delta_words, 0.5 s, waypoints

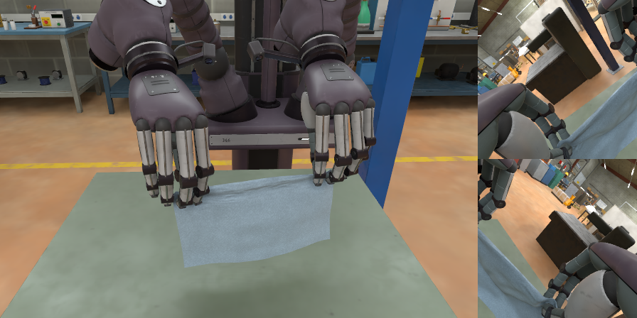R -61 233 348, 5 98 -20, 44 -20 -87, 0, tips 17 31 140, 22 46 142, 4 45 141, -13 43 136, -27 45 121. L 113 233 395, 5 98 -20, -6 20 98, 0, tips 17 -33 139, 22 -47 141, 4 -45 140, -13 -42 136, -28 -45 121. Camera 1290, 0 47 88, 100 0 0

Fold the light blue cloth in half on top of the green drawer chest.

R left 17 down 51 away 63 tipaway 0t500521493i497487494m501493496l500501500 L left 17 down 60 away 63 tipaway 0t500483494i498511495m500505497r500500500
